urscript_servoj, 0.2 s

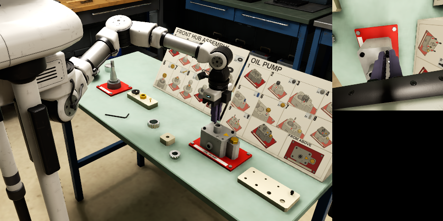R joints -23 108 96 99 73 81 -166, 706 -232 104, 0 -1 -100, 100 5 0, 9. Torso joints 632. Base. Camera -131 -783 717, 62 59 -51, 69 -72 1
servoj([-0.4049, 1.8890, 1.6807, 1.7203, 1.2679, 1.4081, -2.8952])
rq_move(235)
set_torso([0.632])
set_base([0.000, 0.000, 0.0000])

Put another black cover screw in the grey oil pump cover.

servoj([-0.4049, 1.8866, 1.6834, 1.7215, 1.2708, 1.4053, -2.8951])
rq_move(255)
set_base([0.000, 0.000, -0.0002])
